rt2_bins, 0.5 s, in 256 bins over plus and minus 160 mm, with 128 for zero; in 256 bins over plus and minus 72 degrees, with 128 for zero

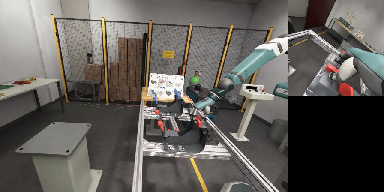R 84 714 176, -10 4 -99, 20 98 2, 26, tips 15 27 124, 21 67 125, 4 67 125. Base. Camera -436 1138 517, 92 -18 -34, -18 -98 5

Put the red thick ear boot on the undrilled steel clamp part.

0 199 109 151 127 132 110 189 128 128 128 128 128 128 128 128 128 128 128 128
